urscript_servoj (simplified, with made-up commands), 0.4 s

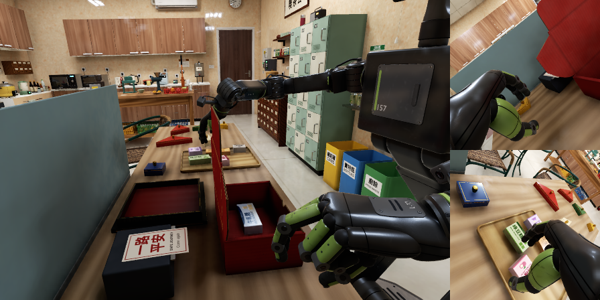R joints 77 48 -77 90 -135 102 -81, 557 -352 916, 0 1 -100, 44 -90 -1, 66, tips 15 6 124, 23 86 125, 6 87 125, -10 40 66, -21 39 59. L joints 17 50 3 99 80 -51 -25, 553 347 959, 46 -26 -85, -75 39 -53, 46, tips 15 -16 124, 24 -77 125, 7 -78 125, -10 -40 66, -21 -39 60. Torso joints 383. Base. Camera 698 572 1187, -20 -93 -31, -98 22 -3
right: servoj([1.3485, 0.8403, -1.3354, 1.5730, -2.3495, 1.7723, -1.4079])
right: rq_move(81)
right: set_thumb([0.015, 0.006, 0.124])
right: set_index([0.023, 0.086, 0.125])
right: set_middle([0.006, 0.087, 0.125])
right: set_ring([-0.010, 0.040, 0.066])
right: set_little([-0.021, 0.039, 0.059])
left: servoj([0.3040, 0.8772, 0.0487, 1.7358, 1.3923, -0.8915, -0.4429])
left: rq_move(133)
left: set_thumb([0.015, -0.016, 0.124])
left: set_index([0.024, -0.077, 0.125])
left: set_middle([0.007, -0.078, 0.125])
left: set_ring([-0.010, -0.040, 0.066])
left: set_little([-0.021, -0.039, 0.060])
set_torso([0.383])
set_base([0.000, 0.000, 0.0000])

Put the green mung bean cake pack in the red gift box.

right: servoj([1.3655, 0.7695, -1.3345, 1.1957, -2.3708, 1.7333, -1.3907])
right: rq_move(80)
right: set_middle([0.006, 0.088, 0.125])
right: set_ring([-0.010, 0.040, 0.065])
right: set_little([-0.021, 0.040, 0.059])
left: rq_move(134)
left: set_index([0.024, -0.077, 0.126])
left: set_ring([-0.010, -0.041, 0.066])
left: set_little([-0.022, -0.039, 0.059])
set_base([0.000, 0.000, -0.0001])
